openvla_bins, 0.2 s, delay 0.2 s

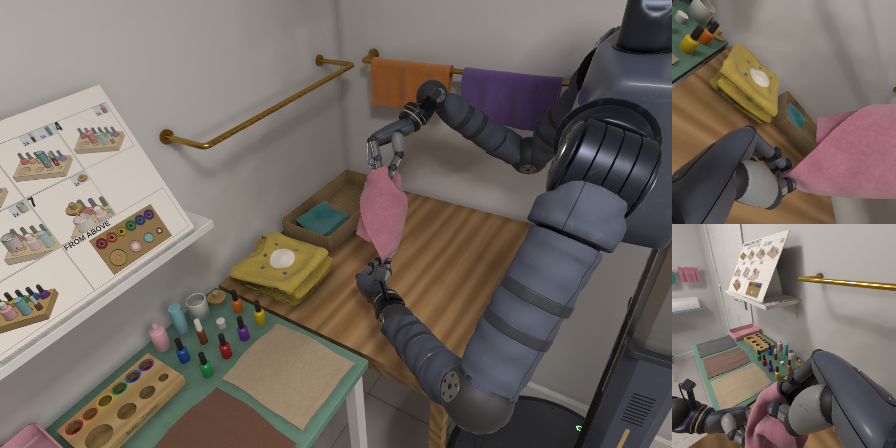R 107 -114 1068, -7 100 -5, -100 -7 -3, 0, tips 19 34 124, 21 49 125, 4 43 123, -13 47 122, -27 49 109. L 114 92 1127, 44 -50 75, 84 -5 -53, 0, tips 15 -37 124, 22 -51 126, 6 -50 126, -13 -47 122, -27 -49 109. Base. Camera 858, -8 -81 -58

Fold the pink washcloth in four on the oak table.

127 126 131 130 134 132 0 128 128 128 128 128 128 128 128 128 128 128 128 128 128 128 127 126 125 122 127 128 0 128 128 128 128 128 128 128 128 128 128 128 128 128 128 128 128 128 128
